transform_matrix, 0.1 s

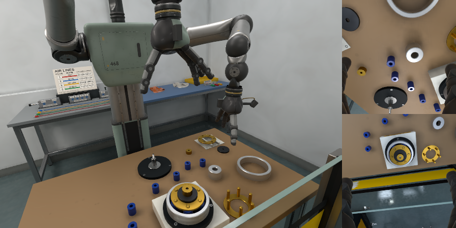R 562 45 407, 0 0 -100, 0 100 0, 126, tips 0 -76 145, 23 103 129, 0 74 147, -23 103 129. L 488 300 171, -1 -8 -100, 91 -42 2, 126, tips 0 76 145, 23 -102 130, 0 -74 147, -23 -102 130. Base. Camera 981 -124 494, -87 33 -36, 38 92 -6
right matrix: -1.000 0.001 -0.001 0.562 0.001 1.000 -0.002 0.045 0.001 -0.002 -1.000 0.407; gripper: 0.126; thumb: 0.000 -0.076 0.145; index: 0.023 0.103 0.129; middle: 0.000 0.074 0.147; ring: -0.023 0.103 0.129
left matrix: 0.416 0.909 -0.010 0.488 0.906 -0.416 -0.082 0.300 -0.078 0.025 -0.997 0.171; gripper: 0.126; thumb: 0.000 0.076 0.145; index: 0.023 -0.102 0.130; middle: 0.000 -0.074 0.147; ring: -0.023 -0.102 0.130
base: 0.000 0.000 0.000

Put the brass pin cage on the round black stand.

right matrix: -1.000 0.000 -0.001 0.562 0.000 1.000 -0.002 0.045 0.001 -0.002 -1.000 0.406; thumb: 0.000 -0.075 0.145; index: 0.023 0.102 0.129; ring: -0.023 0.102 0.129
left matrix: 0.401 0.916 0.003 0.495 0.916 -0.401 -0.029 0.307 -0.025 0.015 -1.000 0.175; index: 0.023 -0.103 0.129; ring: -0.023 -0.103 0.129
